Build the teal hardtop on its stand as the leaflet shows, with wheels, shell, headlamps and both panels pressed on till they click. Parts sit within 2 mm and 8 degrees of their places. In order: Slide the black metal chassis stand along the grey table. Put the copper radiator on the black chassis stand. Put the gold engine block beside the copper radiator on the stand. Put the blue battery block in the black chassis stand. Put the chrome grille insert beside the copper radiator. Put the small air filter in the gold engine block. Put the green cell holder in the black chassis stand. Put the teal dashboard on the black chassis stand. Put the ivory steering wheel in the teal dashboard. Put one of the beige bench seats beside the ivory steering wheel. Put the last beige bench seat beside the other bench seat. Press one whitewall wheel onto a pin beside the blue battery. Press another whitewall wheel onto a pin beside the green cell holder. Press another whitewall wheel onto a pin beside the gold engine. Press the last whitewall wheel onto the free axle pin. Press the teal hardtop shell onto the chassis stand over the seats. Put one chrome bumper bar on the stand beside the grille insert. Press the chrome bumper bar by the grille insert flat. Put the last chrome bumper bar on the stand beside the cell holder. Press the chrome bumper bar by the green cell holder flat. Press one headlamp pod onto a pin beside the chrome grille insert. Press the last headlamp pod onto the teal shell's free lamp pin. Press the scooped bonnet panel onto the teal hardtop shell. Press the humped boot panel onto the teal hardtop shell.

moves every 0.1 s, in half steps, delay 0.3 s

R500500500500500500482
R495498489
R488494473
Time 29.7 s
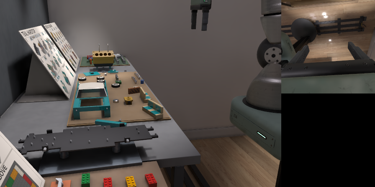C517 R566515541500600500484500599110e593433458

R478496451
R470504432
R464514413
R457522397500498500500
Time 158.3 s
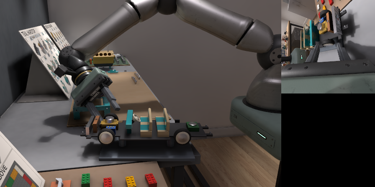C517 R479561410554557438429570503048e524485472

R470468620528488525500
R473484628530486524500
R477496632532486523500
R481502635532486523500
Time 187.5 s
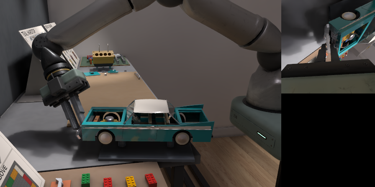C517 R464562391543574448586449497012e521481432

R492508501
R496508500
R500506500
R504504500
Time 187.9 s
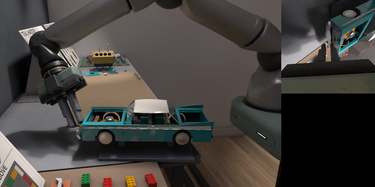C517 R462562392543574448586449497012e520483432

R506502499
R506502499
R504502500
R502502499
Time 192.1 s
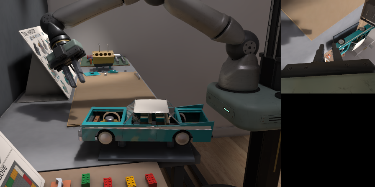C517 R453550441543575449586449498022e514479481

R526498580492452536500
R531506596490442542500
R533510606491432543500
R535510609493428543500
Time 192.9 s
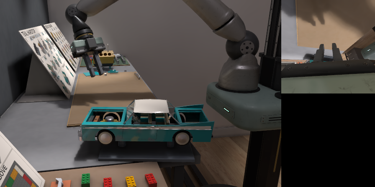C517 R465551478531590469572499570022e528459496

R535512609501420528500
R536512607504420524500
R536514607504418520500
R534514607505418517500
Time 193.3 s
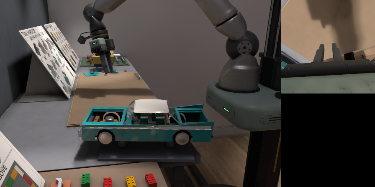C517 R474554505521597486510512599022e538452504

R534514607509418516500
R534512607512418512500
R534512607512418508500
R535514609515418504500
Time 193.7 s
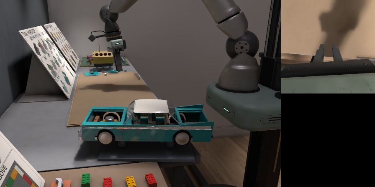C517 R481557526513599500456506590022e546447511

R536512607518418501500
R535514605519418498500
R532516604520420496500
R530516594519430494500
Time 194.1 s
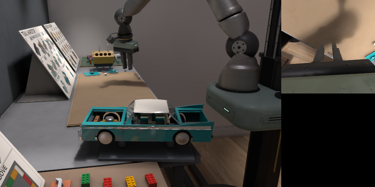C517 R490560552503598518408495539022e553445517

R525518576516442493500
R518520556513458494500
R512520536511472495500
R505512517505484498500
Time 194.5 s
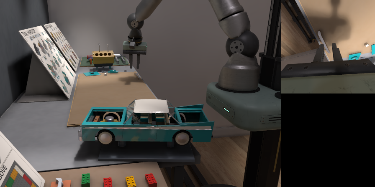C517 R496564570495595529400497493022e557446523

hold
hold
R500500500
R500502500
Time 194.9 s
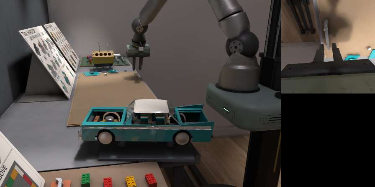C517 R497567575493594533402500479022e557446525

R502512499503502501500
R502524499
R502526499
R502524499e490510513
R502518499e494508511
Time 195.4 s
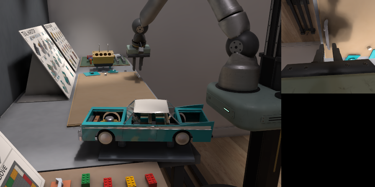C517 R498568575493594534402500480022e555447525

R501512502e493506505
Re496504500
R500502500
R500500500
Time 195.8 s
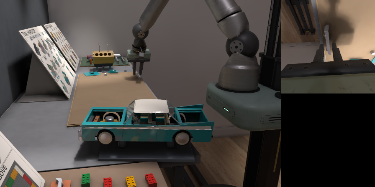C517 R498573575493594534402500480022e553449527

hold
R500500500500500500478
R500500500
hold
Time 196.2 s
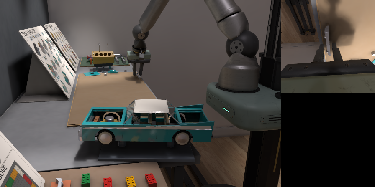C517 R498574575493594534402500480022e553449527

hold
hold
Re490498487
Re482498473
Re480500469
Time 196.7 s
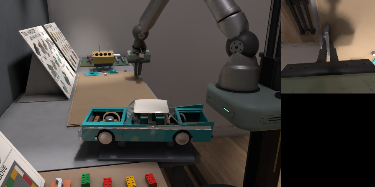C517 R498574575493594534402500480008e553449527

Re480500469
Re480502469
Re481502471
R499494498e486500473
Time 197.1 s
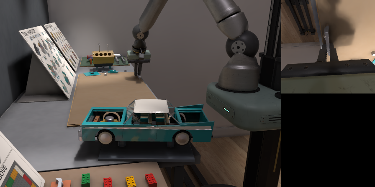C517 R498574575493594534402500480008e549449521

R501476497e505490481
R504458489498502501500e528478483
R511452465495502502500
R520452437491502504500
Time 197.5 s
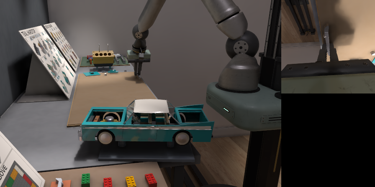C517 R498570574493594534402500480008e547448515

R530460408487504506500
R535470386486506504500
R536478377486506502500
R537484376486506502500
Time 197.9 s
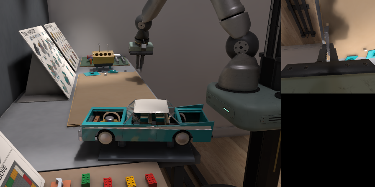C517 R502561561490595528402495482008e559440509

R537488376487506501500
R539488374488506499500
R539486376488506499500
R537486376489506500500
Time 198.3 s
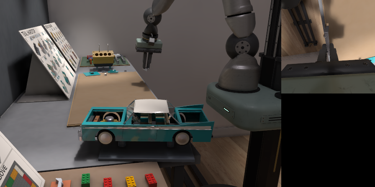C517 R510557534489597520401492487008e574434499

R537488375491506500500
R537488376493506499500
R537486376496506500500
R537486376496506500500
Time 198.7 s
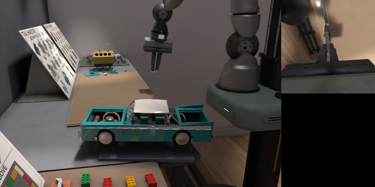C517 R518554507490599513401491493008e587431492

R536488377496506502500
R536488379500506504500
R536486379501506506500
R536486379501506508500
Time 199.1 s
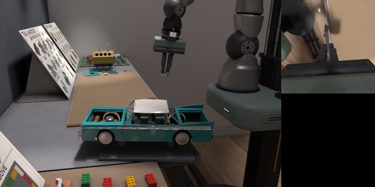C517 R526551480489599512401490497008e597431489

R536488379504506509500
R536488377506506513500
R534488378506506515500
R535488380507506516500
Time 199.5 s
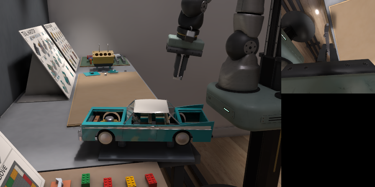C517 R534548454484597515401483502008e598431487

R535488382509504520500
R535488382510504522500
R533492381511506526500
R529502382512506527500
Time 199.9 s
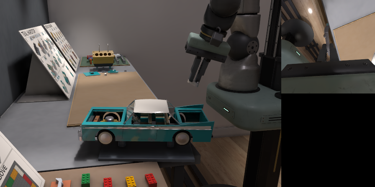C517 R542545427472593523405470504008e584433479

R520524391510504528500
R507544407510502528500
R494556441508502523500
R483558472504500514500
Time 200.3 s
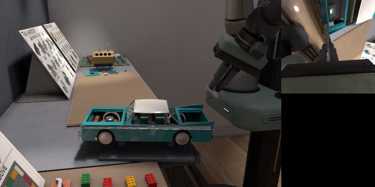C517 R548546402455583532413451504008e567443455

R477550493501500506500
R479536498
R488518503
hold
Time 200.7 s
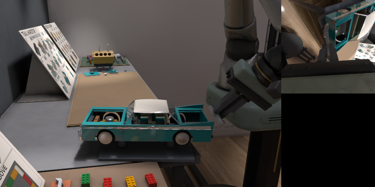C517 R545558393446576536419441503008e563454439

hold
hold
R502500499
R504502498
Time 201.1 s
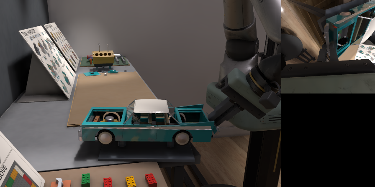C517 R544560393446576536419441503008e562455438

R499506498
R496508500
R494508501
R496506500
R497506499
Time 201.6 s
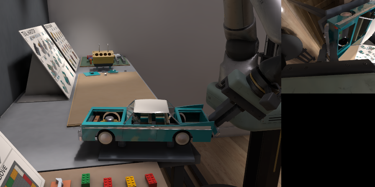C517 R544561393446576536419441503008e561456437

R498504501
R498502501
R496502502
R496504500
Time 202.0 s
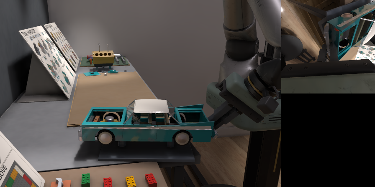C517 R543562393446576536419441503008e561456437

R496504500
R496504502
R496506502
hold
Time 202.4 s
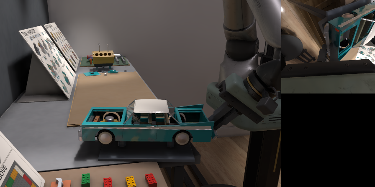C517 R543563393446576536419441503008e561456437

R497502499
hold
R498502501500500500500
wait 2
R498502501500500500510
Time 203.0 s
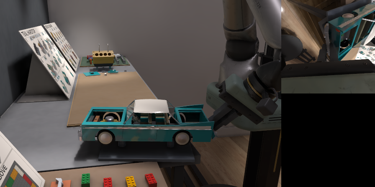C517 R543563393446576536419441503008e561457437

R498502501500500500504
R496500500
hold
R500498500
R504490500
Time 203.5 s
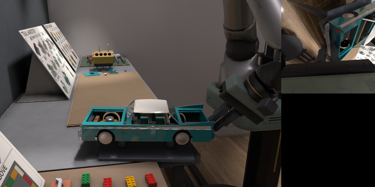C517 R543563393446576536419441503012e561457437

R509490500
R511498500
R508506499
R504508500
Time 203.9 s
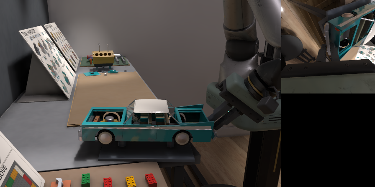C517 R544562393446576536419441503012e561456437

R500506500
R496504500
R494502501
R494504501
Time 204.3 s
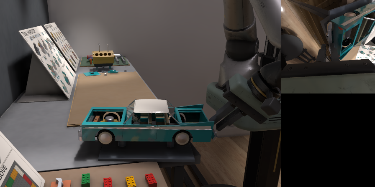C517 R545563393446576536419441503012e561456436

R496504500
hold
R500498500
R502494499
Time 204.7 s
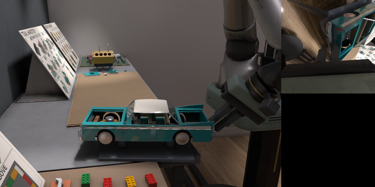C517 R544563393446576536419441503012e561457436

R506488499
R511482500
R511484500
R504492500
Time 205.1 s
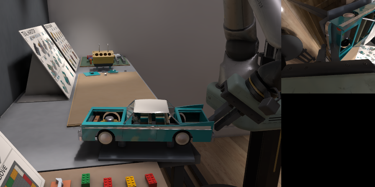C517 R544562393446576536419441503012e562456437

hold
hold
R500478500500500500513
R501454502
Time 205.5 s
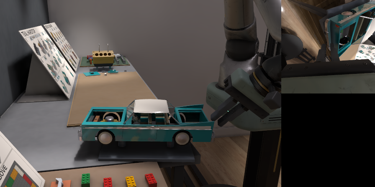C517 R546560393446576536419441503012e563455438

R496434511503502497500e506470539
R486426528507502495500e505466552
R468436562508504492500
R456454594510506489500
